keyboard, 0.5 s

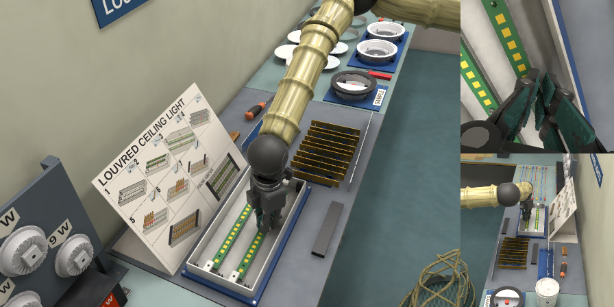R 35 776 610, -1 100 0, 43 1 -90, 7. Camera 812, -5 66 75, 100 8 0

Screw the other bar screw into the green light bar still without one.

> d1 s9 e35 x7
